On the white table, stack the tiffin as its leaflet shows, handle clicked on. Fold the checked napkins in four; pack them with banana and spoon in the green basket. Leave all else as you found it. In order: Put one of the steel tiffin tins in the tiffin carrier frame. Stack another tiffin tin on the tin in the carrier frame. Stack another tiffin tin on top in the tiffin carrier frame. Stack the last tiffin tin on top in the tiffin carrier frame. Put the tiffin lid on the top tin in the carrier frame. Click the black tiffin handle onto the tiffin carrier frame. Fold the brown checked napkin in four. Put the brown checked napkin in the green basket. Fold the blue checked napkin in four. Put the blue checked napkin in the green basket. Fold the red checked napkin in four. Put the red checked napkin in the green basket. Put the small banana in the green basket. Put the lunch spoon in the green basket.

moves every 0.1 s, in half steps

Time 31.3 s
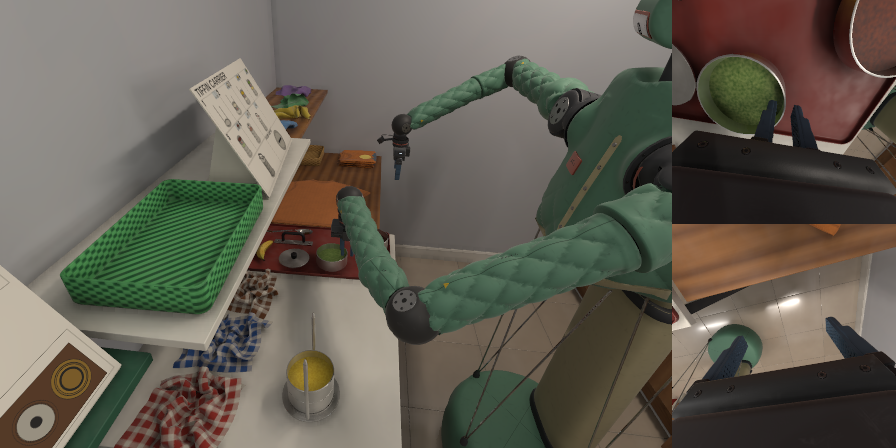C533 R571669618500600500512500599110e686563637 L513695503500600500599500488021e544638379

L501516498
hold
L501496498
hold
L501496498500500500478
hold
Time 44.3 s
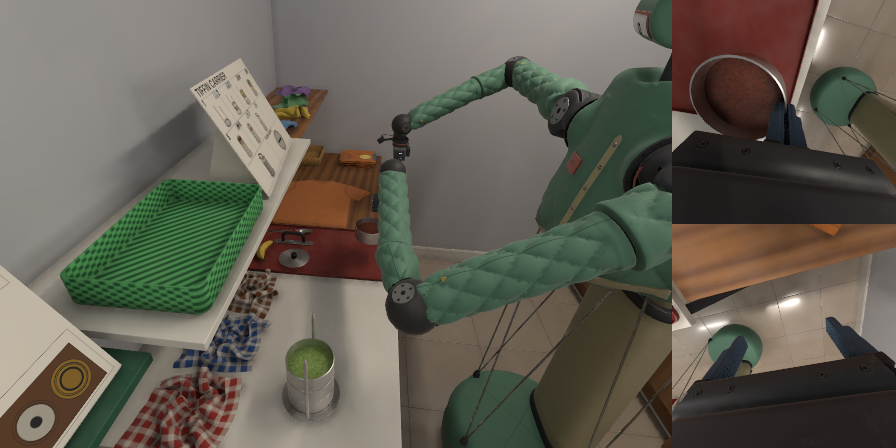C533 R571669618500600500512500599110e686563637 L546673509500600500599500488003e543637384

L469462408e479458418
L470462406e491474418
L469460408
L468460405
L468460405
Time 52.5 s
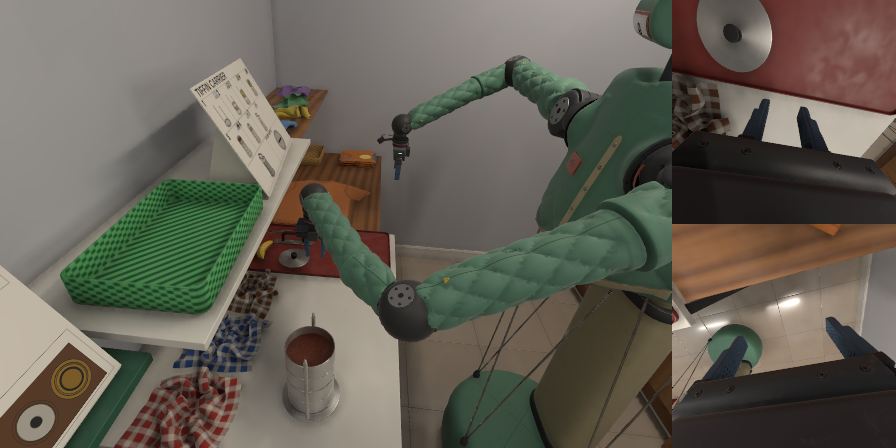C533 R571669619500600500512500599110e686563637 L485685490501600500599499488039e538627375

L443528565
L439524557
L438522552
L443524543
L457524531
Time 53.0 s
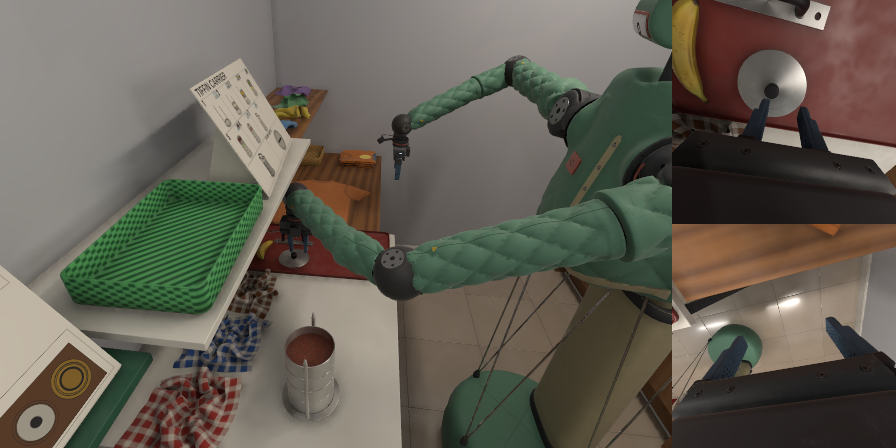C533 R571669619500600500512500599110e686562637 L469693506501600500599499488039e538625400

L475524515
L489522505
L497514498
hold
L502496497
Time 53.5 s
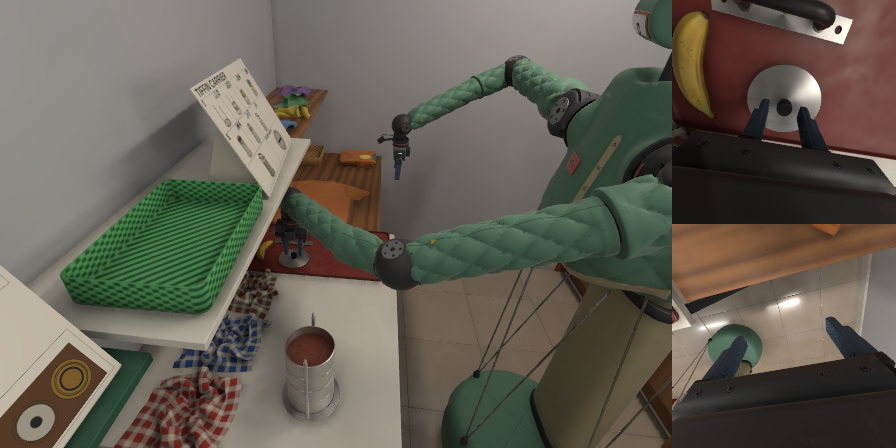C533 R571669618500600500512500599110e686562637 L465698509500600500599500488039e540626406

hold
L501498498500500500497
L501504498
L503512499
L504516498e506498531
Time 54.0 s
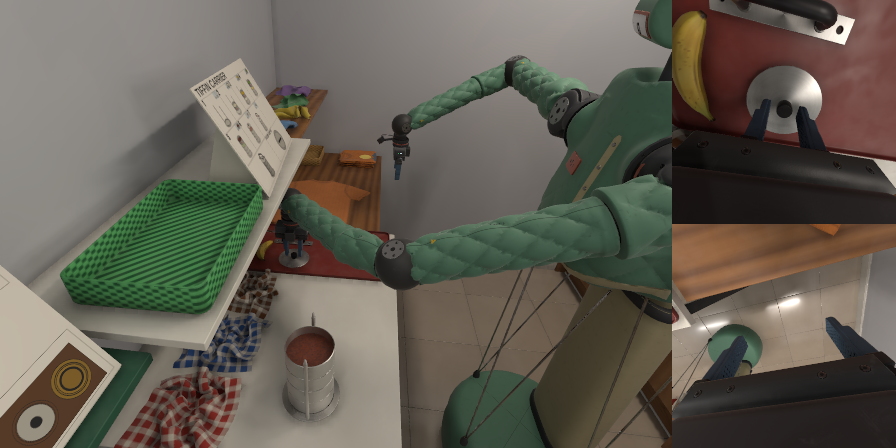C533 R571669619500600500512500599110e686562637 L465700509500600500599500488036e540626406

L502514497
L501506496
hold
L501496498500500500497
hold
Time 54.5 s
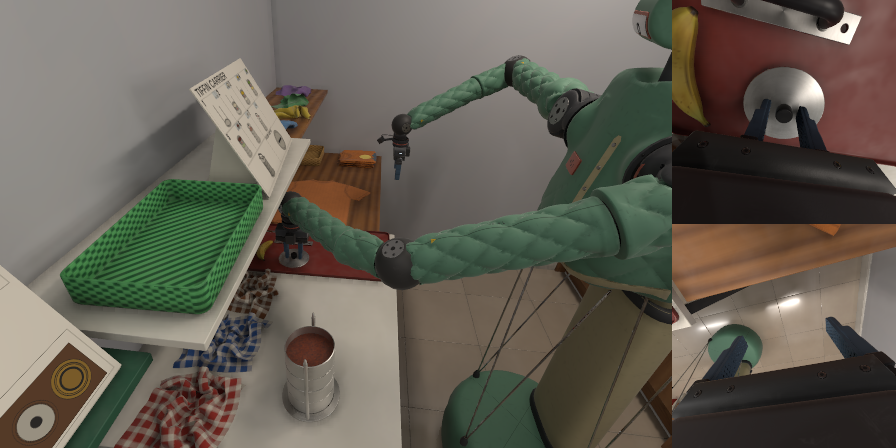C533 R571669618500600500512500599110e686562637 L465703509500600500599500488036e540626407

hold
hold
hold
L504496498502500501466
hold
L502496497500500500500
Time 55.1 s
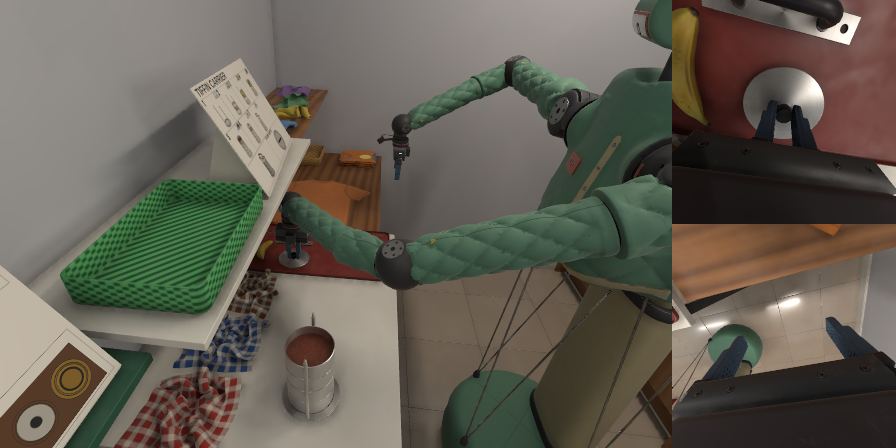C533 R571669618500600500512500599110e686562637 L465702509500600500599500488020e540626406

hold
hold
hold
L502484497
L503468495
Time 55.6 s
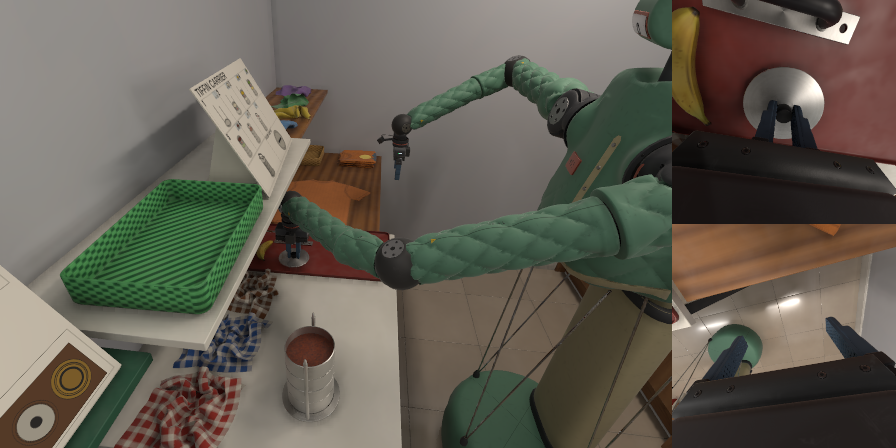C533 R571669619500600500512500599110e686562637 L465701509500600500599500488020e540626407

L511454488
L520448478
L538456456
L554464435
L565472421
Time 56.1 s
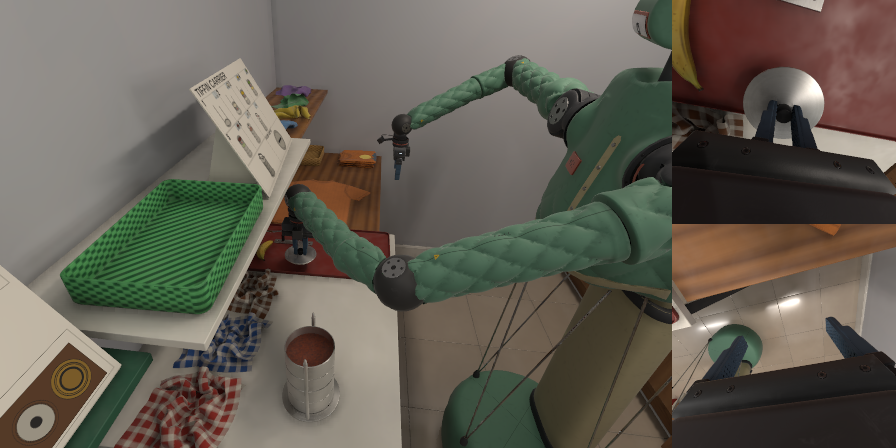C533 R571669618500600500512500599110e686562637 L474691499499600500599501488020e538626391

L567470417e502510406
L564468415e505504409
L558464413e507500410
L548458409
L537454409
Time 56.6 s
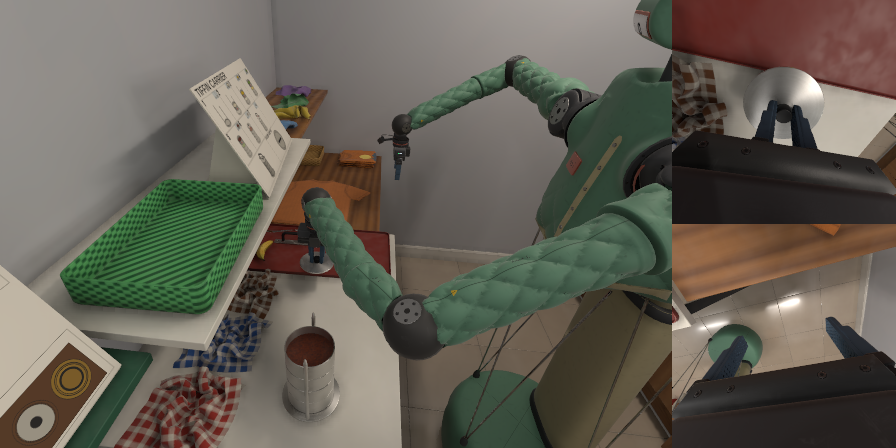C533 R571669618500600500512500599110e686563637 L488682477499600500599501488020e539627363

L527446405
L519442406
L514440405
L513440407
L513440404
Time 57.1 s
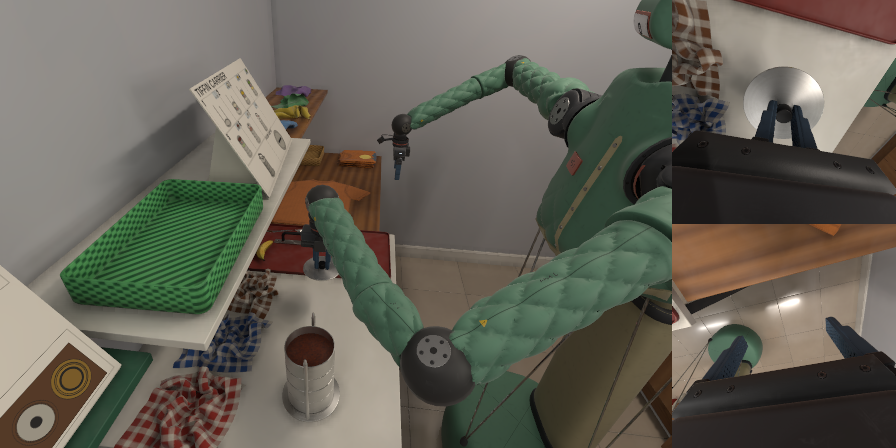C533 R571669618500600500512500599110e686563637 L493668453500600500599500488020e543622339

L515442408e515468430
L513440404
L513440404
L508446404
L505452401
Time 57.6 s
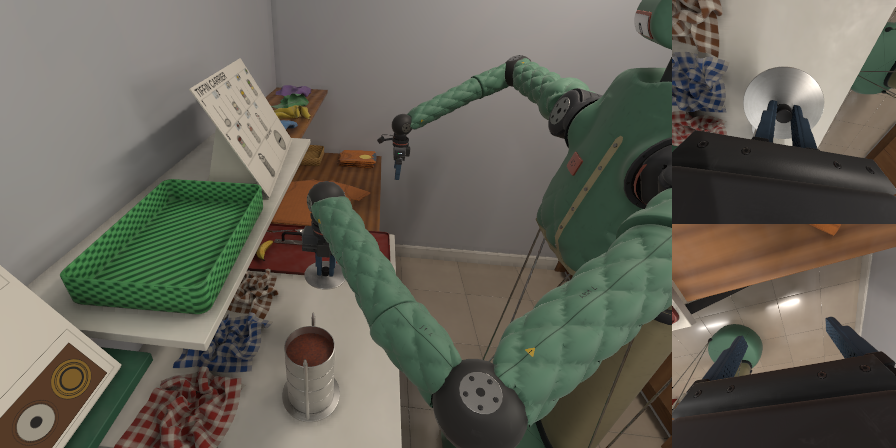C533 R571669618500600500512500599110e686563637 L495654429500600500599500488020e550614317

L500460398
L494466396
L489474393
L486484393e537474440
L482488393
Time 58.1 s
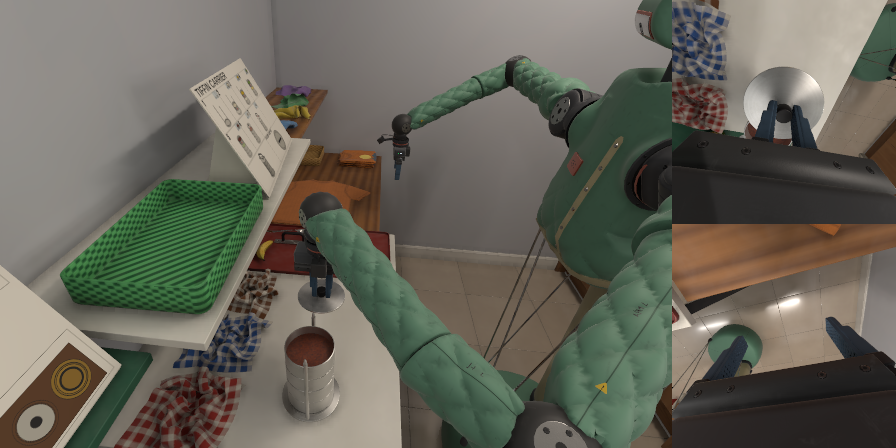C533 R571669618500600500512500599110e686563637 L493648402500600500599500488020e561607298

L480492396
L479496400
L481498411
L486498436
L489496456
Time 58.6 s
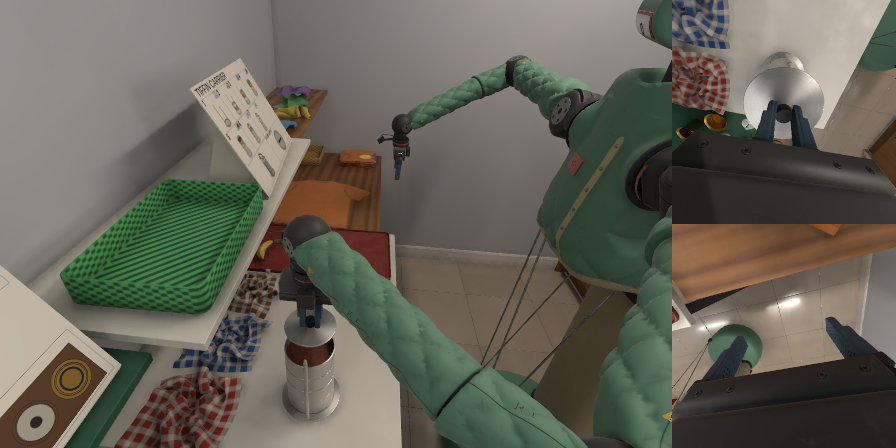C533 R571669618500600500512500599110e686563637 L488647381500600500599500488020e571603286

L496496478
hold
hold
L503498499
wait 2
L502508497
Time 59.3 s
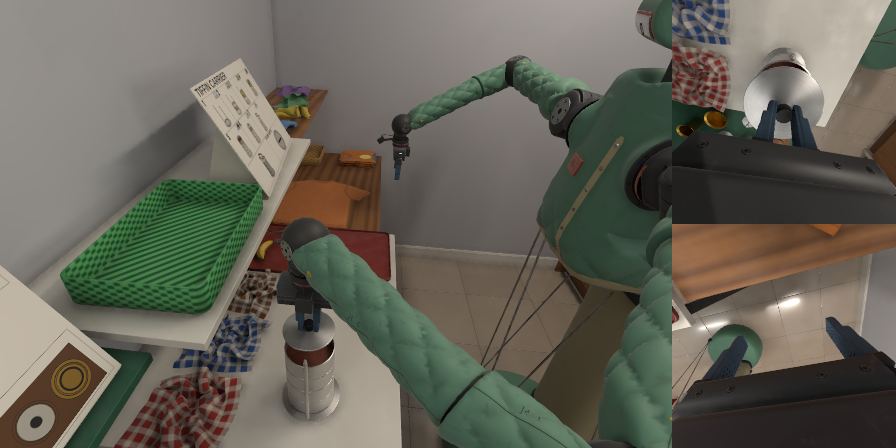C533 R571669618500600500512500599110e686563637 L487647379500600500599500488020e572602285

L502520497
L501532498
L501536498
L503538499
L504532498
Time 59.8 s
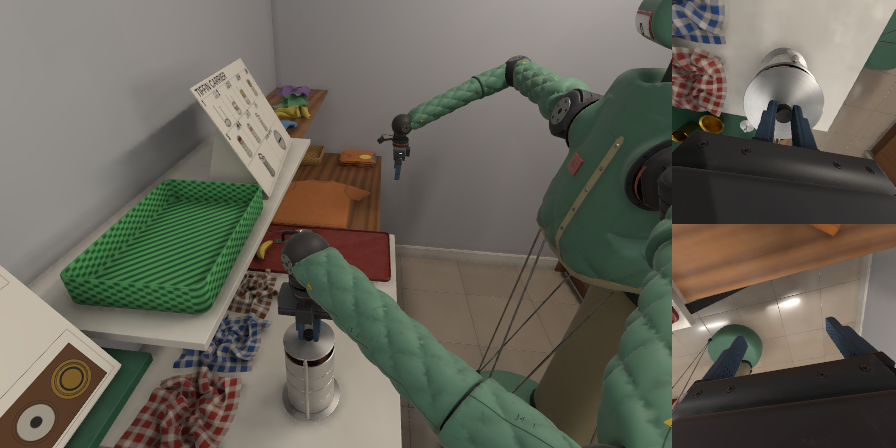C533 R571669618500600500512500599110e686563637 L487655379500600500599500488020e573605285

L501524498e494506508
L502516497
L502510497
L502508497
L501504498
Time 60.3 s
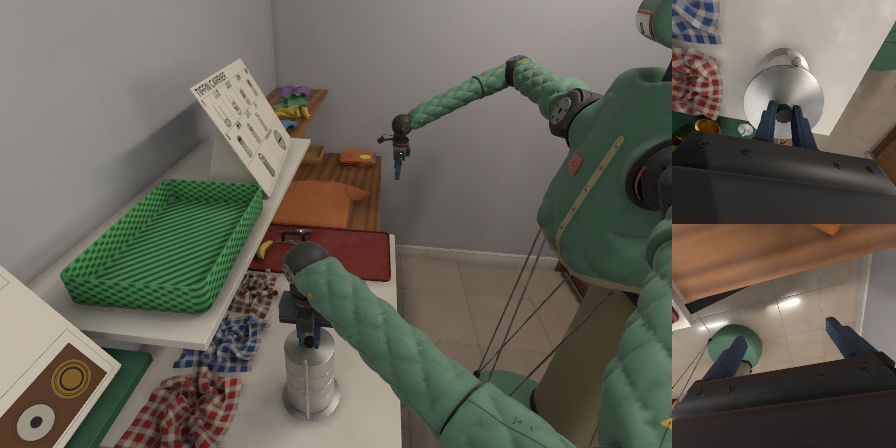C533 R571669619500600500512500599110e686563637 L488660379500600500599500488020e573606285

hold
hold
L501500498500500500515
hold
hold
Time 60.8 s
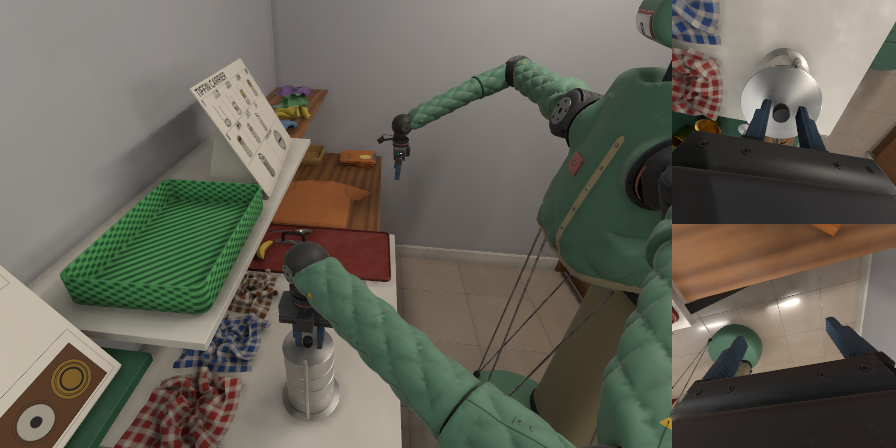C533 R571669619500600500512500599110e686563637 L487660379500600500599500488035e573606285

hold
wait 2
R495498489 L502494497
R484500477 L502488497
R470502460 L501476498
R455504445 L501466498
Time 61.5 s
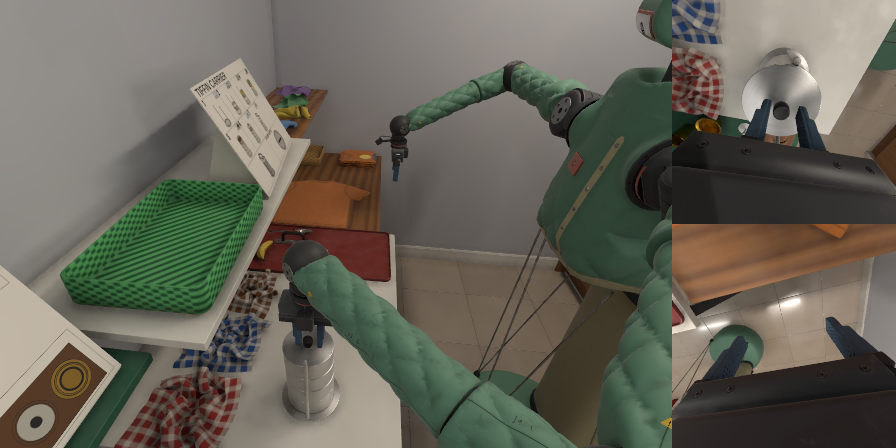C533 R567670614500600500512500599110e684570637 L487659379500600500599500488035e573606285

R443508431 L505460496
R439512423500500500494 L507460493
R433514417 L510466492
R434518416500500500485 L512476489
R436522414 L515486489
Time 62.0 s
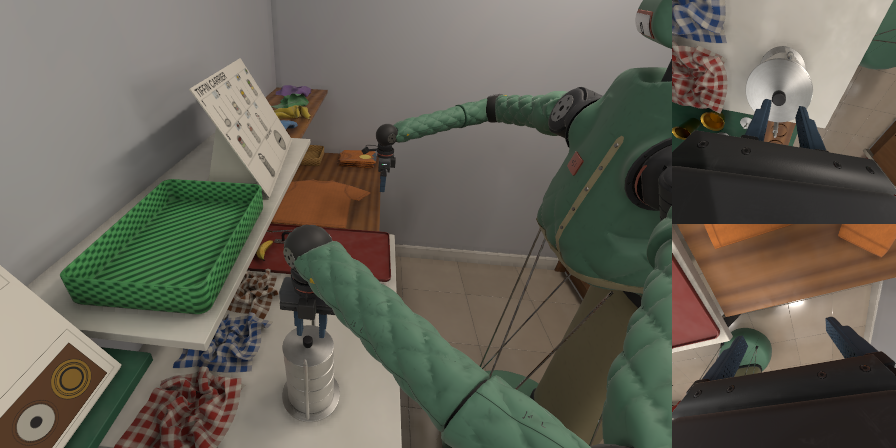C533 R551674595501600499513501599110e671602634 L489650378500600500599500488035e573603284

R436524414502498501476 L516490487
R437522415 L517492485
R437524415500500500481 L519492484
R436524414500500500500 L520494485
R436526414502498501491 L520494485
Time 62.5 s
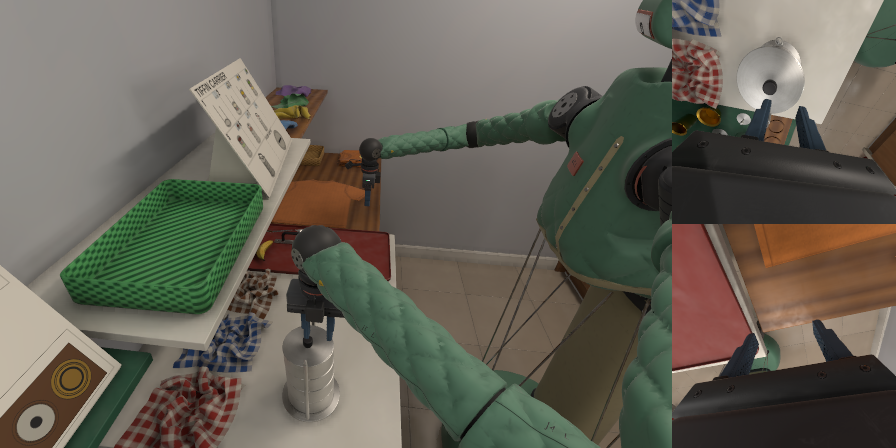C533 R534681573501600500512500599077e650626623 L493649375500600500599500488035e577601280

R434524416 L520494485
R436524417499500502491e412568437 L520494485
R434524413499500502500e411564431 L520496485
R437524415500500500491e414556431 L519496486
R435524418e412546430 L519494486
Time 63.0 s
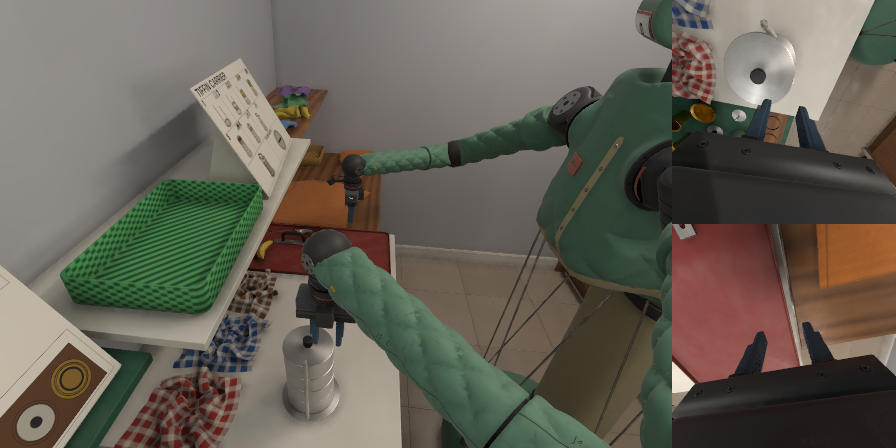C533 R517688551501600500511500599050e630641608 L497648371500600500599500488035e581600276

R433528422501498503494e416542428 L523496484
R432526433501498503500 L533496477
R434524444 L547496467
R440522461 L566500453
R442520475 L579502445
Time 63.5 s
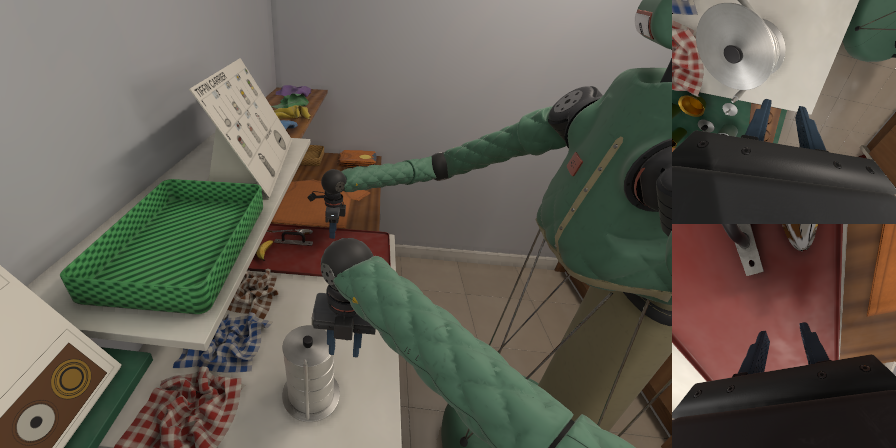C533 R499695535500600500510500599044e612648592 L507648364500600500599500488035e591597268

R445520484 L586504443
R442520489e446510448 L585504444
R437518496 L570504451
R437514500 L551502465
R429506504 L533500481
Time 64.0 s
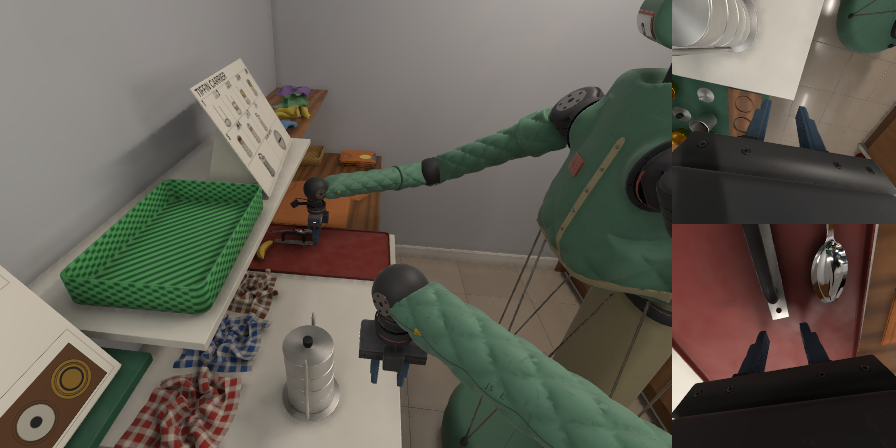C533 R483700532500600500510500599044e600649582 L526650350500600500599500488035e611588257

R425504506 L520500489
R423498510e434484444 L515498493
R430498510e438484445 L513498492
R448496508e448486452 L512496496
R465494508 L508496498
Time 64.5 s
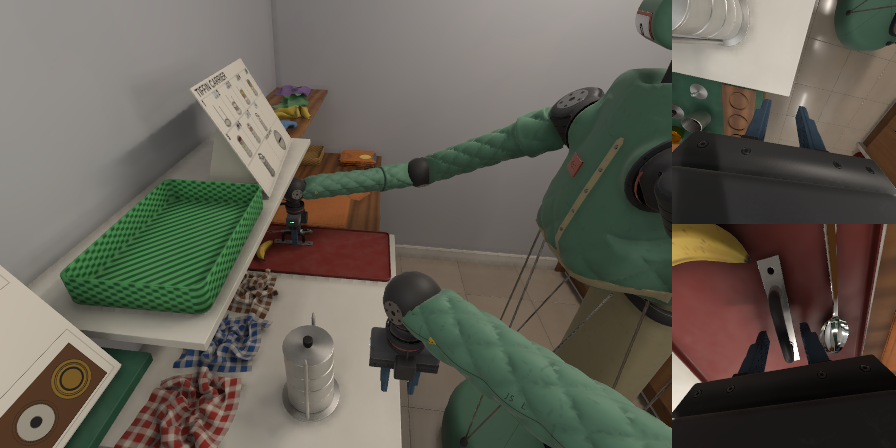C533 R465701534500600500510500599044e586645572 L529651348500600500599500488035e615586255

R483496503 L506496502
hold
hold
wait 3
R503496502
R505496503 L502496504
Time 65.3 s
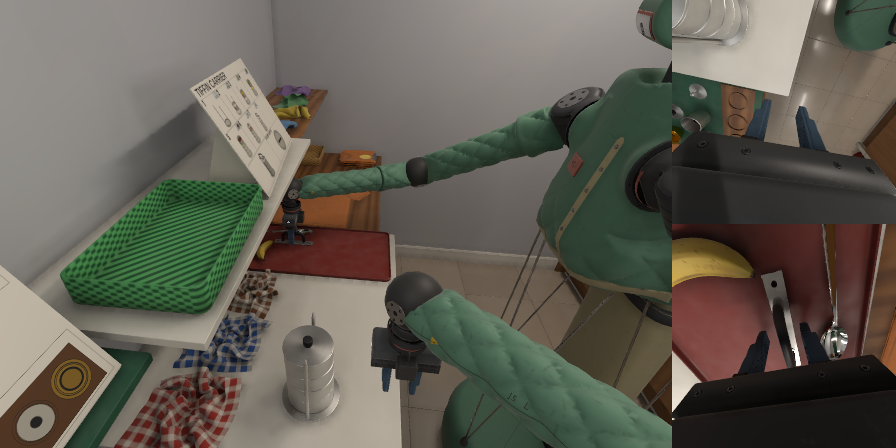C533 R462701534500600500510500599044e584644570 L530651348500600500599500488035e616585255

R505496503
hold
L503496502
hold
R502498501500500500496
R502504501
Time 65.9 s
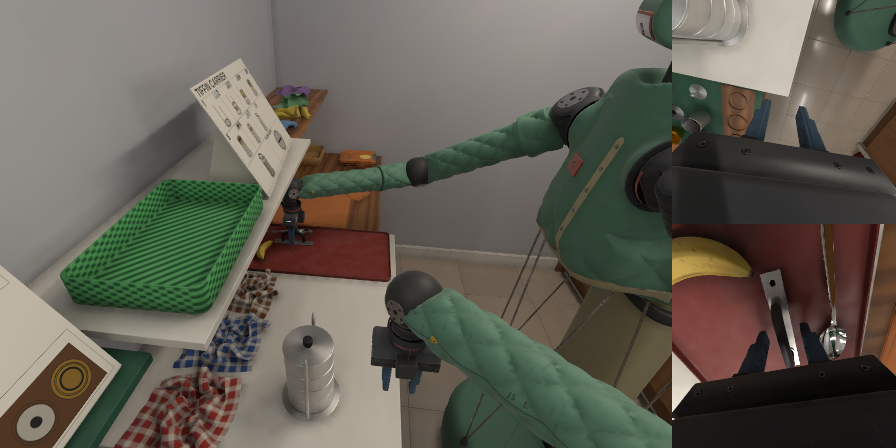C533 R463701534500600500510500599044e585644570 L530650348500600500599500488035e615585255

R501510503500500500492
R501512503
R501510503
R502504501498500499500
hold
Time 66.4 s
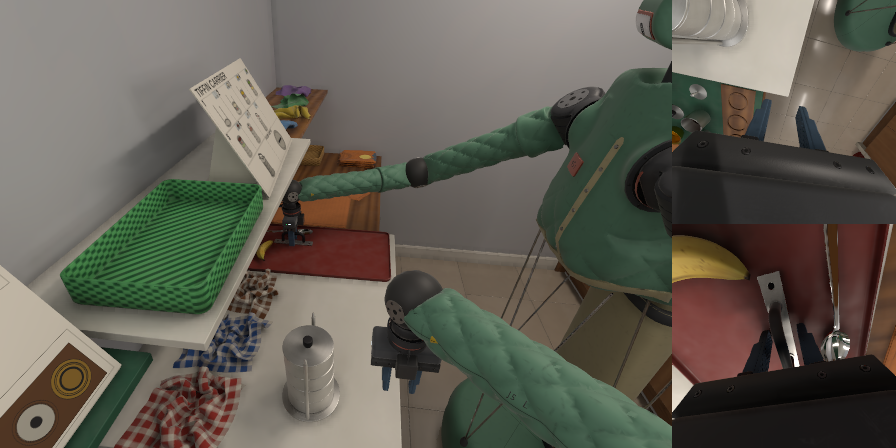C533 R462704534501600500510500599036e584644570 L530650348500600500599500488035e615585255

hold
hold
R503496502500500500464
hold
hold
R502498501
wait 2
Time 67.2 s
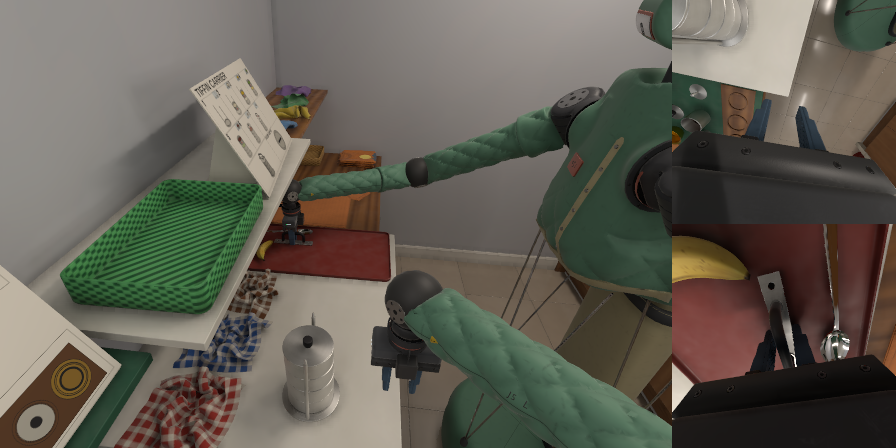C533 R462704534501600500510500599023e584644569 L530650348500600500599500488035e615585255

hold
R503496499500500500510
R503498499500500500507
hold
R503498502
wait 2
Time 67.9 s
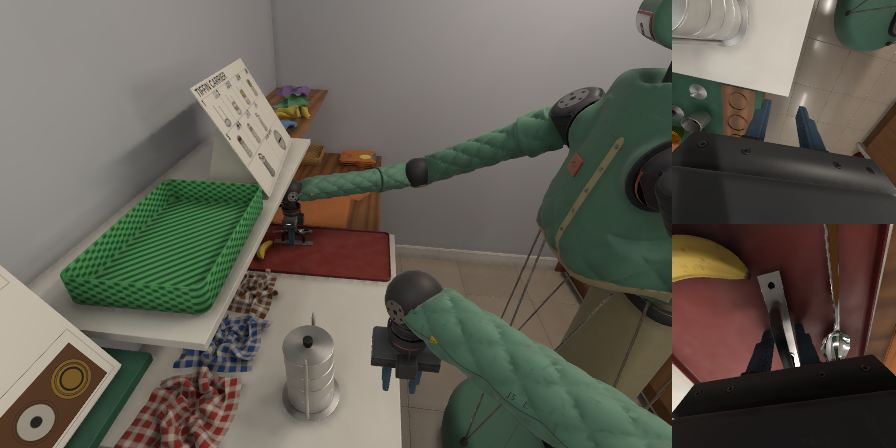C533 R462704534501600500510500599030e584644569 L530650348500600500599500488035e615585255

hold
hold
hold
R502492501
R502490501
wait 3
R502496501499500502470
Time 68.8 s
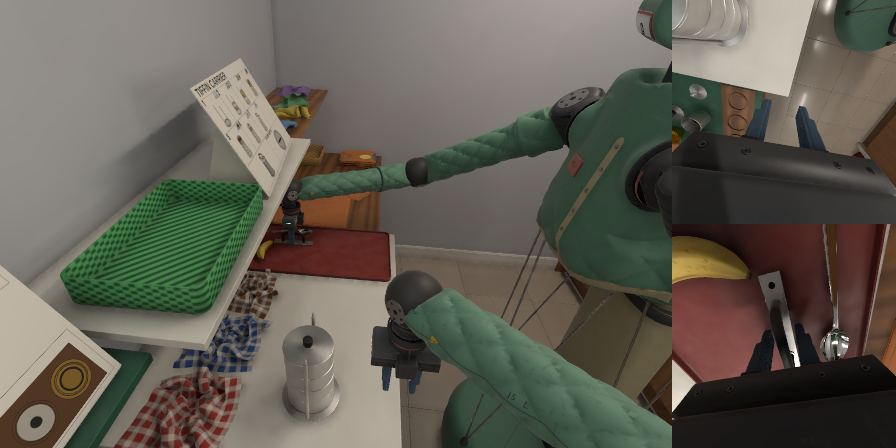C533 R462703534501600500510500599030e584644570 L530650348500600500599500488035e615585255

hold
hold
hold
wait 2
R503484502
R506470499500502500500
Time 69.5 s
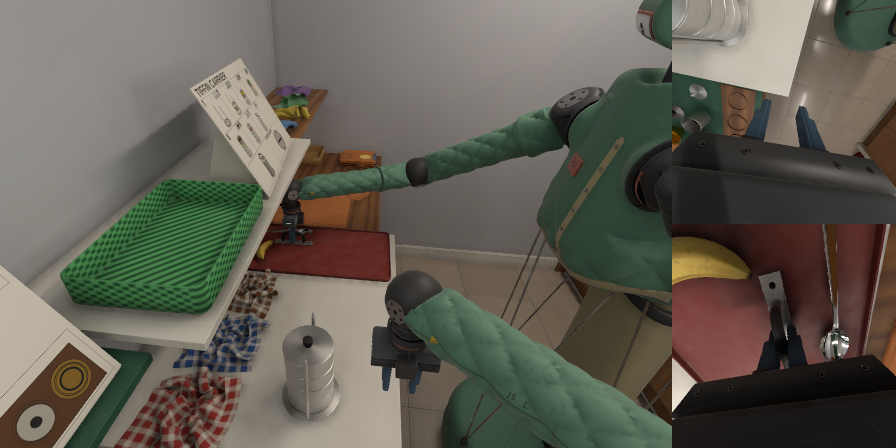C533 R462702534500600499510500599011e584644570 L530651348500600500599500488035e615585255

R517458490500504500500
R531456476500508500500
R551460458500514500500e514518500
R567466442500518500500e521528498
R576474433500522500500e525532495
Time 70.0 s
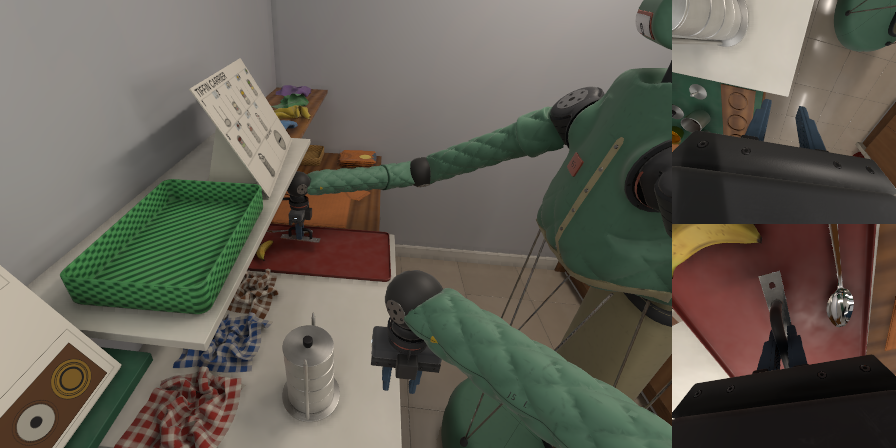C533 R472693526500600500520500598011e589646574 L530650348500600500599500488035e616585255

R577472431498522499500e522530493
R572470428498522499500e515530486
R564466422498524499500e501512488
R550462413501528498500e482490490
R536456413501530498500e464470489
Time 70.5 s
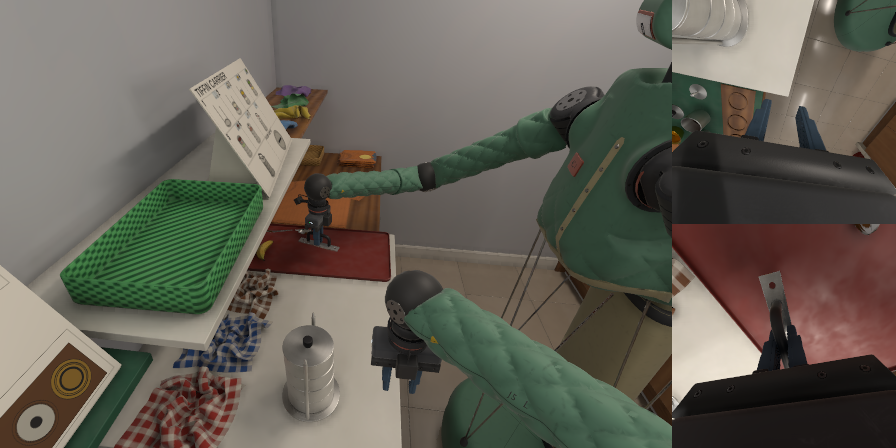C533 R487686509500600500538500593011e594650574 L530650348500600500599500488035e615585255

R522454408498532499500e451462483
R513450407498532499500e444460476
R509450406498532499500e438454470
R507448405500530500500e435450464
R505448409499530502500e437450461
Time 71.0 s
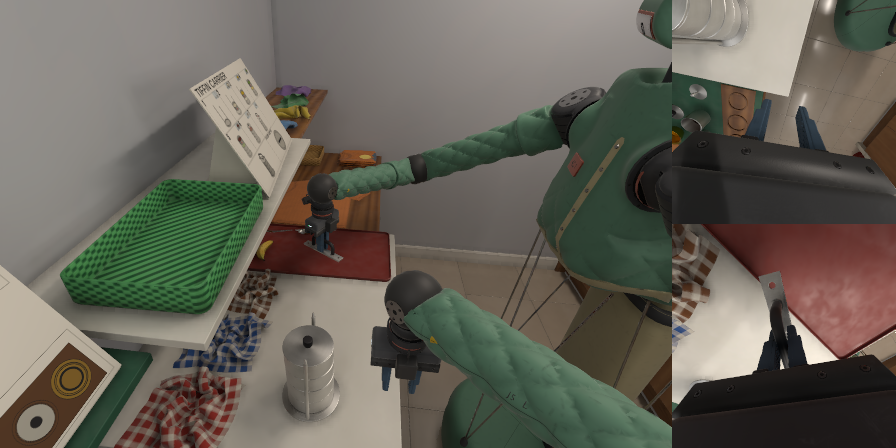C533 R492674482500600500564499577011e581639570 L530650348500600500599500488035e615585255

R506448407499530502500e436448458
R508448408498530499500e436442456
R508448408498532499500e439448448
R506448407498532499500e441448442
R507452410500530500500e446454438
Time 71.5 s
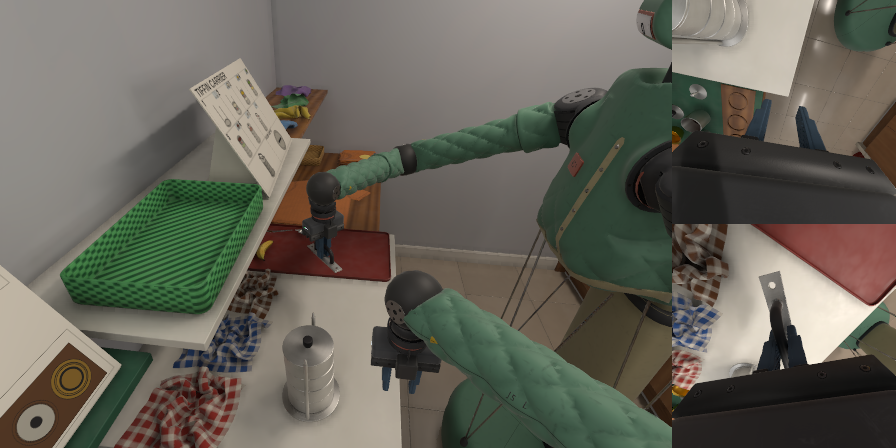C533 R493662458501600500583499556011e566626560 L530651348500600500599500488035e615585255

R507448405500530500500e443446434
R507450405500532500500e446448431
R503454407499532502500
R503458405499532502500e456464419
R500466405500528500500e458456417
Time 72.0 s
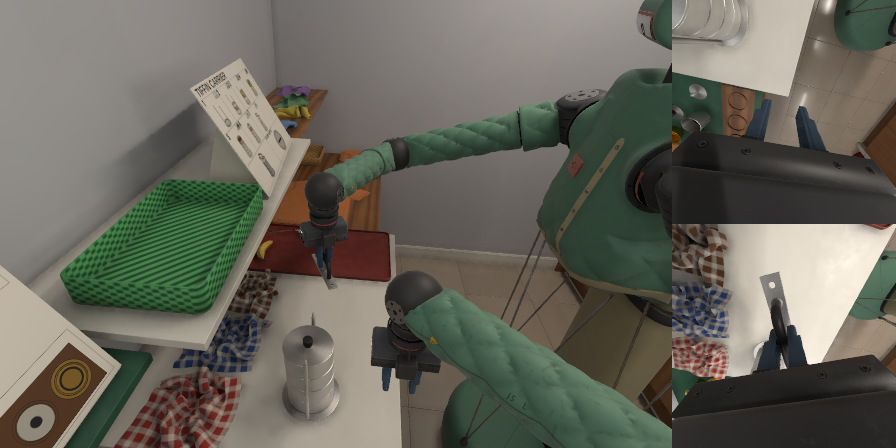C533 R494650433500600500595500531011e554614543 L530651348500600500599500488035e615586255

R496468407500526500500e462464411
R494476406499522502500
R494482411499520502500
R491488411500518500500
R489492410500518500500
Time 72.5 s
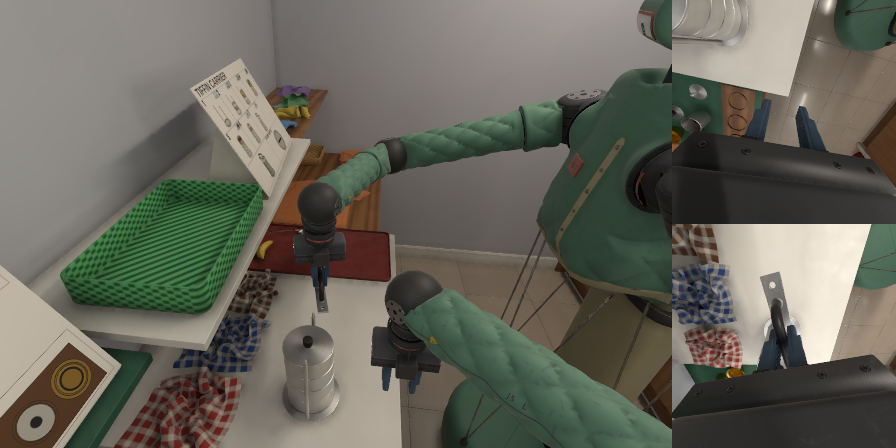C533 R492645409501600500599499511011e547608521 L530651348500600500599500488035e615586255

R487494410499518502500
R486494408499518502500
R486494415499516502500
R489496422499514502500e499496400
R492500438499512502500
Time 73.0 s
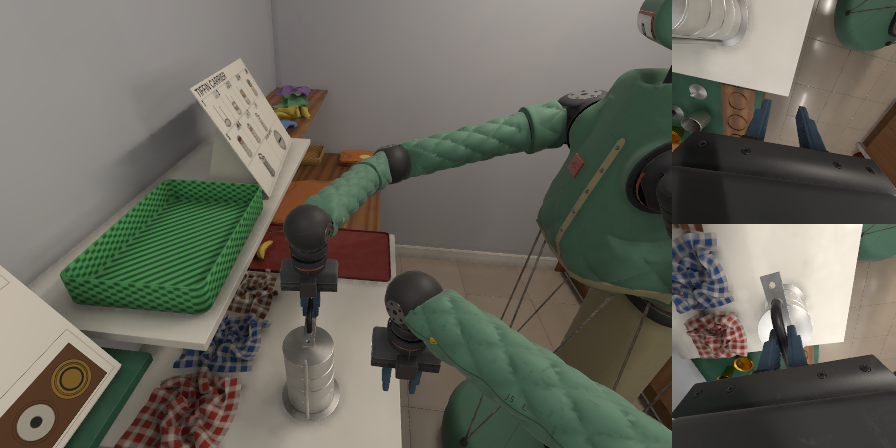C533 R488645386501600500600499496011e545605498 L530651348500600500599500488035e615586255

R497504459499508502500
R499508480499504502500
R502512494
R502508501
hold
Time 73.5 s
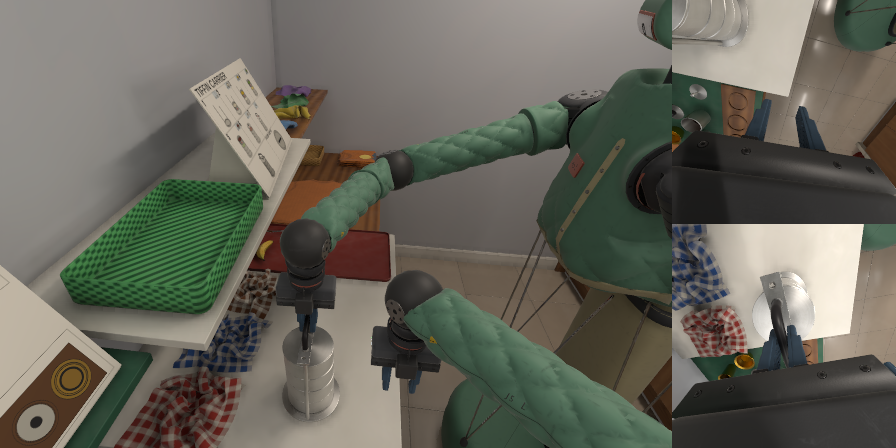C533 R487648380500600500600500492011e545606492 L530650348500600500599500488035e615586255

hold
hold
R506498502
R508500503
R507502505
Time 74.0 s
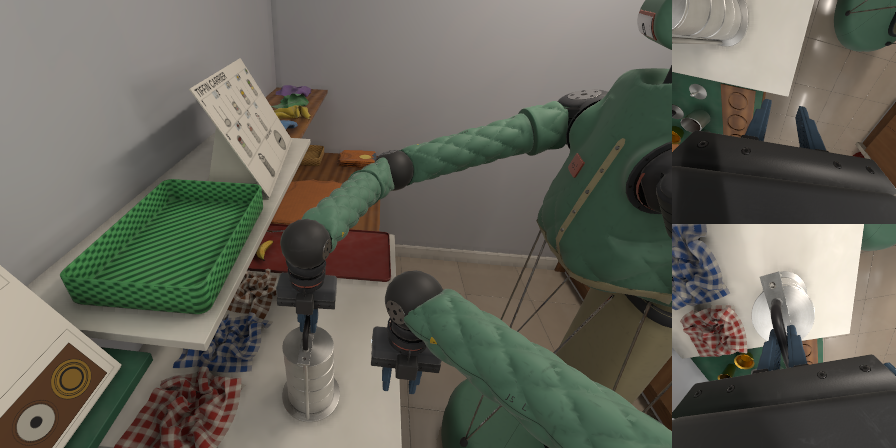C533 R487648379500600500600500492011e545606492 L530651348500600500599500488035e615586255

R505504503
R505508503
R502510504
hold
hold
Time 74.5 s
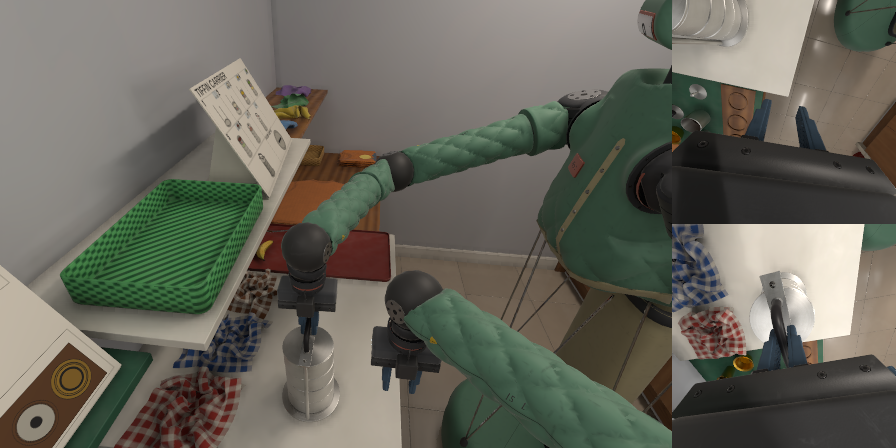C533 R487650380500600500600500492011e546607492 L530651348500600500599500488035e615586255

hold
R503498502
R503502502
R503506502
R502506501
R503506502
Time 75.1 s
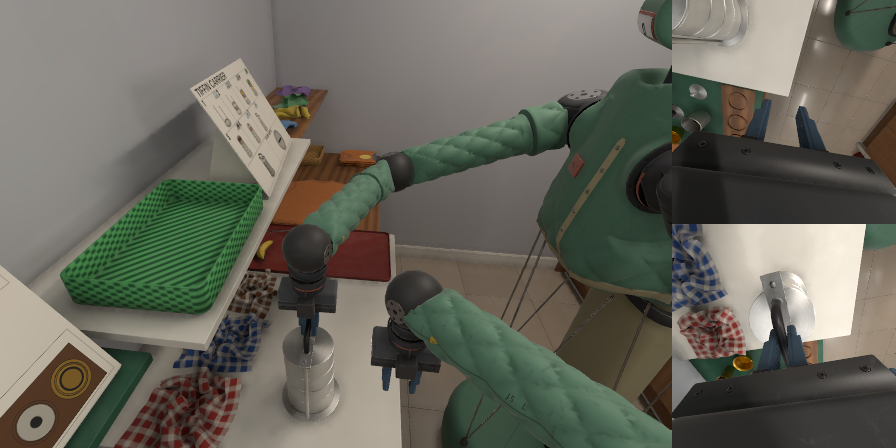C533 R487651380500600499600500492011e546608493 L530650348500600500599500488035e615586255

R503510502
R503512502
R502514501
hold
hold
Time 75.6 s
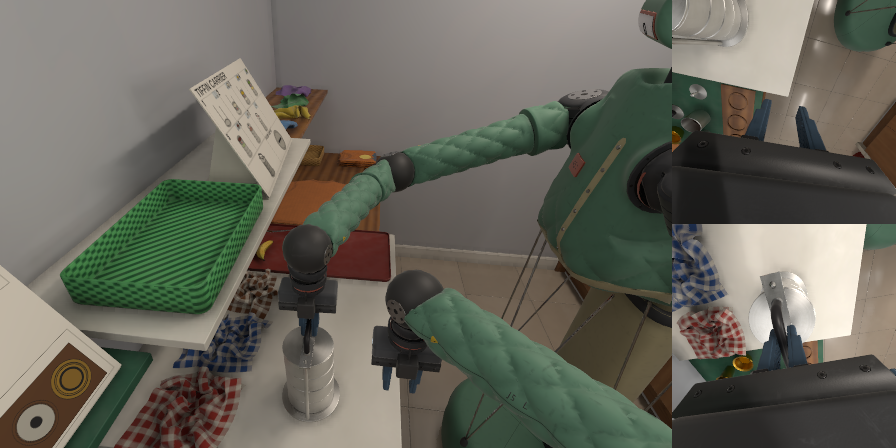C533 R488651380500600499600500492011e546608492 L530650348500600500599500488035e615586255

R502516501
R502520501
R502522501
R502524501
R503524502
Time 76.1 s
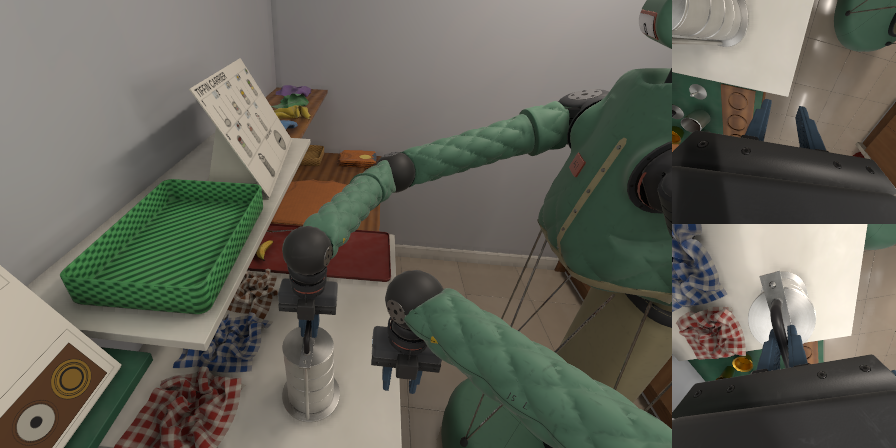C533 R487652380500600499600500492012e546608492 L530650348500600500599500488035e615586255

R503524502
hold
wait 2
R502512504
R503508502
R503504502
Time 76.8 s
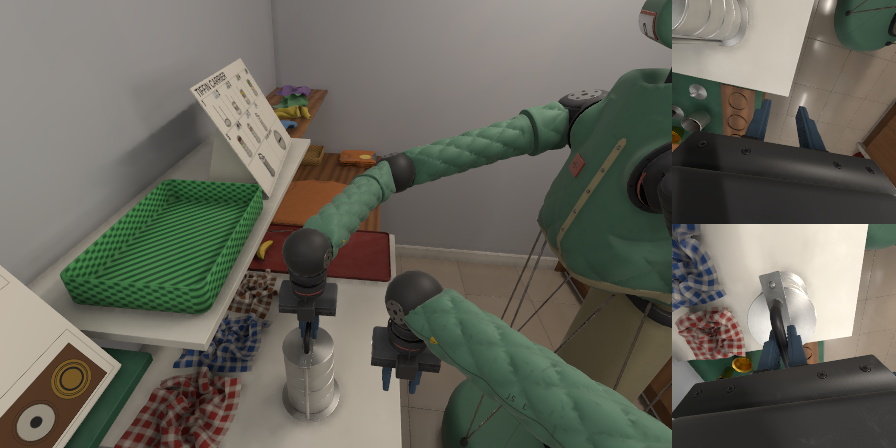C533 R487653380500600499600500492011e546609492 L530651348500600500599500488035e615586255

R503498502
R503494502
R503490502
hold
hold
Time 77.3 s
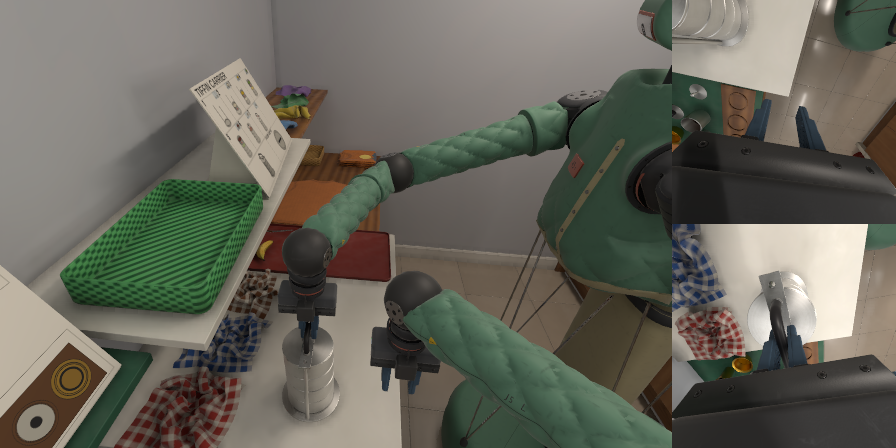C533 R487653379500600500600500492011e546609493 L530651348500600500599500488035e615586255

R503490502500500500523
hold
R503490502
hold
hold
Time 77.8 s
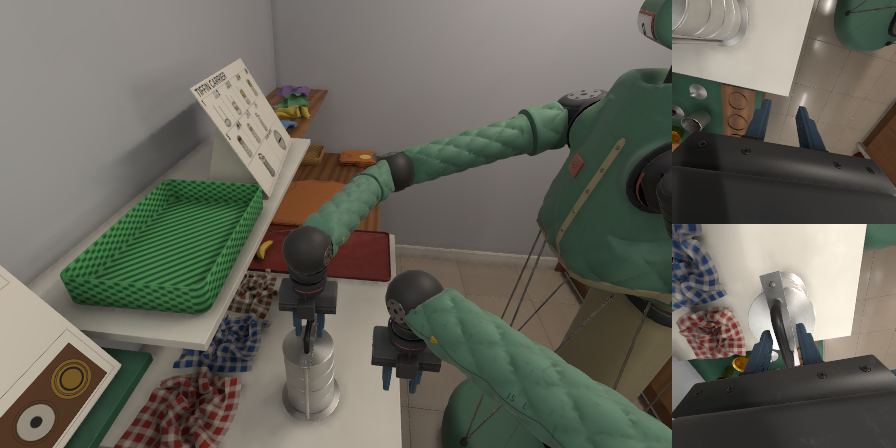C533 R488652380500600499600500492034e546608493 L530650348500600500599500488035e615586255

hold
hold
hold
hold
R503484502
